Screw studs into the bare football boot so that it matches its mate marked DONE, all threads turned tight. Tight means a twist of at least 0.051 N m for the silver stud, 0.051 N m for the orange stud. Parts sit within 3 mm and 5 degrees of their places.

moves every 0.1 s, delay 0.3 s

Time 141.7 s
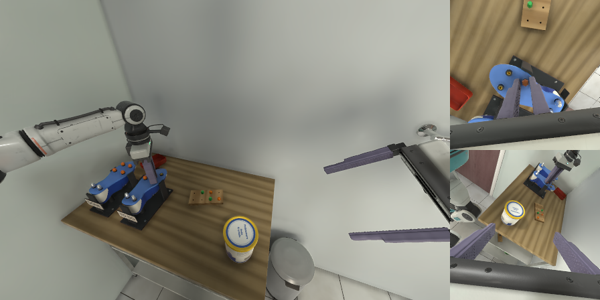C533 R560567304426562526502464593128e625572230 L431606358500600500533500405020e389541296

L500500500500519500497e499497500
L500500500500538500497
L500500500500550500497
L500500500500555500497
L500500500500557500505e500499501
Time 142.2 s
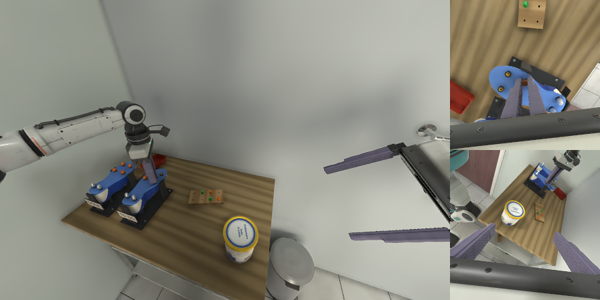C533 R560567304426562526502464593128e625572230 L431606358500600500520500402012e389540296

L500500500500557500500
L500500500500557500500
L500500500500558500500e500499501
L500500500500558500500
L500500500500558500500
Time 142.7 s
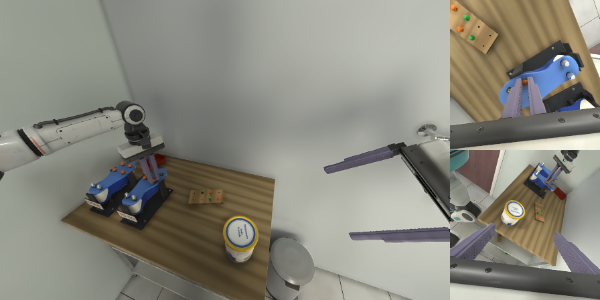C533 R560567304426562526502464593128e625572230 L431606358500600500426500433012e389540295

L500500500500558500500e500499501
L500500500500557500500
L500500500500557500500
L500500500500558500500
L500500500500558500500e500498501
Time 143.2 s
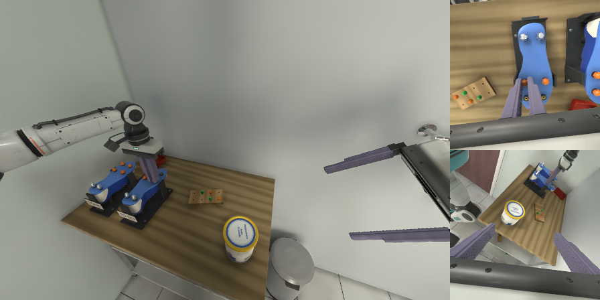C533 R560567304426562526502464593128e625572230 L431606358500600500407500537012e389540295

L500500500500558501500
L500500500500558500500
L500500500500557500500
L500500500500557500500e500498501
L500500500500558500500
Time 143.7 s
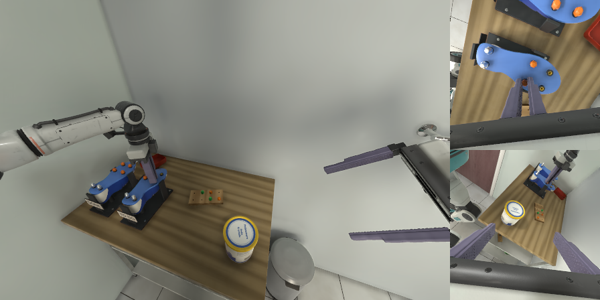C533 R560567304426562526502464593128e625572230 L431606358500600500492500600012e389540295

L500500500500558500500
L500500500500557500500
L500500500500557500500e500498501
L500500500500554500500
L500500500500533500500
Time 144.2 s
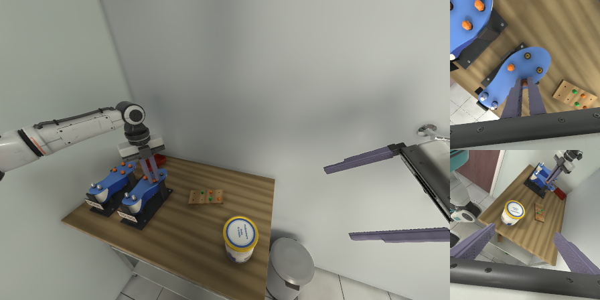C533 R560567304426562526502464593128e625572230 L431606358500600500586500552012e389541295

L500500500500511500500
hold
hold
L500500500500500500510
L500500500500500500508
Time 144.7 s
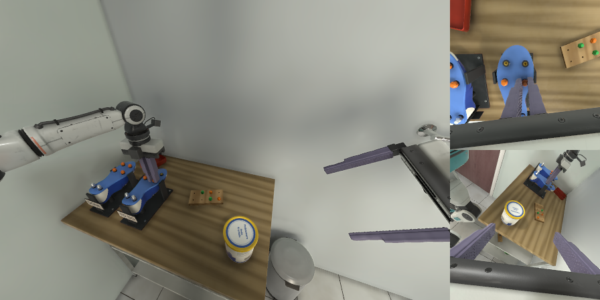C533 R560567304426562526502464593128e625572230 L431606358500600500598500481012e389540295

hold
hold
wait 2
L500500500500497500500
L500500500500481500500
L500500500500463500500
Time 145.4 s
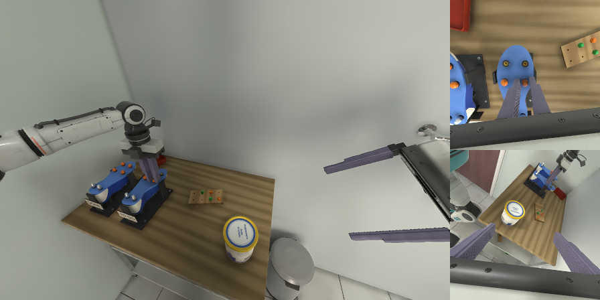C533 R560567304426562526502464593128e625572230 L431606358500600500598500481020e389540296

L500500500500451500500e499498500
L500500500500445500500
L500499500500444500500
L499500500500444500500
L500500500500443501500e499498501
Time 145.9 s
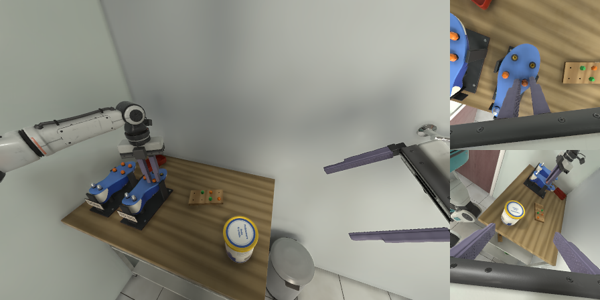C533 R560567304426562526502464593128e625572230 L431606358500600500595500530020e389540295

L500500500500443500500
L501500500500444500500
L500500500500447500500
L500500500500467500500
hold
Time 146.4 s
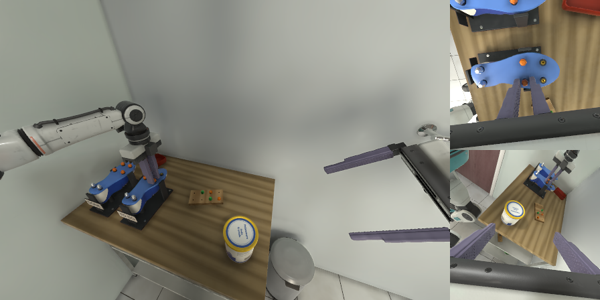C533 R560567304426562526502464593128e625572230 L431606358500600500518500598020e389540295

hold
hold
L500500500500500500489
hold
hold
hold
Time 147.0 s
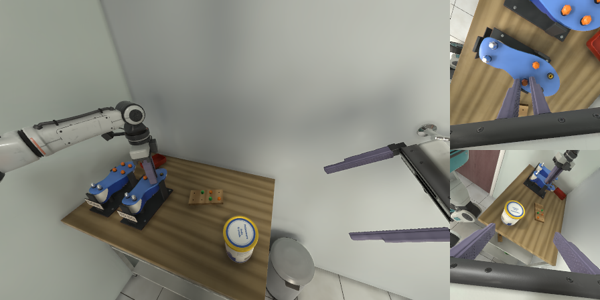C533 R560567304426562526502464593128e625572230 L431606358500600500468500595020e389541295

hold
L500500500500500500497
L500500500500511500497e500497501
L500500500500529500497
L500500500500542500497
L500500500500547500505
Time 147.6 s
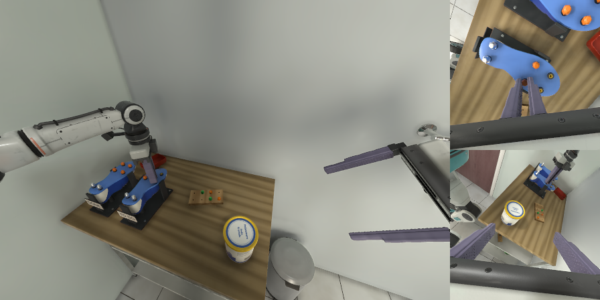C533 R560567304426562526502464593128e625572230 L431606358500600500470500595012e389541295

L500500500500549500500e499498501
L500500500500550500500
L500500500500547500500
L500500500500540500500
L500500500500533500500
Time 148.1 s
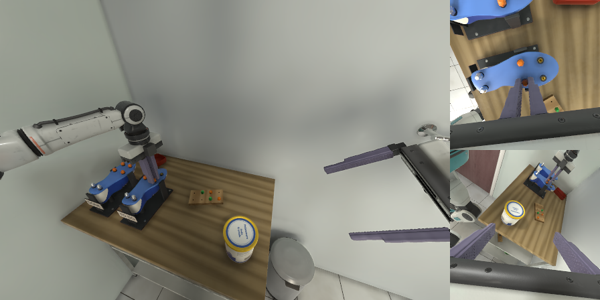C533 R560567304426562526502464593128e625572230 L431606358500600500549500587014e389540295

L500500500500526500500
L500500500500519500500
L500500500500515500500
L500500500500510500500e500497501
L500500500500505500500
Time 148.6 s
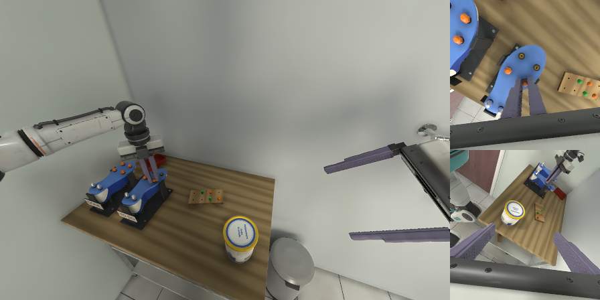C533 R560567304426562526502464593128e625572230 L431606358500600500592500540013e389541295

hold
hold
L500500500500501500510
hold
hold
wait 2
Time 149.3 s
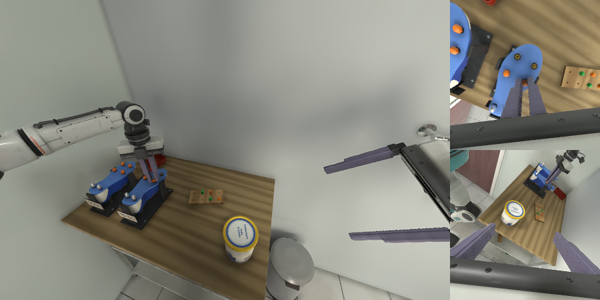C533 R560567304426562526502464593128e625572230 L431606358500600500596500529013e389540295

hold
L500493500
L501481500500499500500
L514479499500489500500
L536489498500474500500
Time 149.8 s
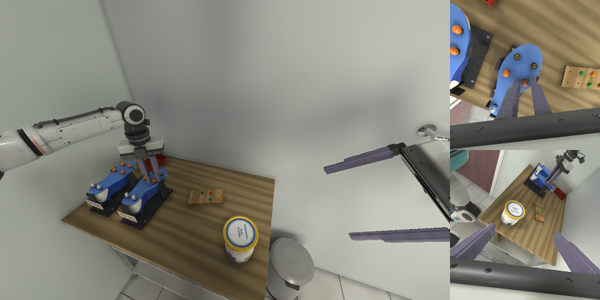C533 R560567304426562526502464593128e625572230 L431606358500600500596500528023e389540295

L549502497500462500500e523499518
L549511497500455500500e526500518
L545516497500452500500
L542516498500451500500
L541515498500451499500
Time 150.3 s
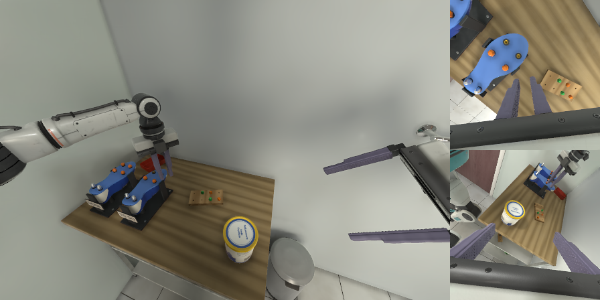C533 R560568304426562526502464593128e625572230 L447601357500600500574500567023e395539300

L541515498500451499500e527504513
L542516498500452500500
L545517498500452500500
L544519498500455500500
L541520498501463500500
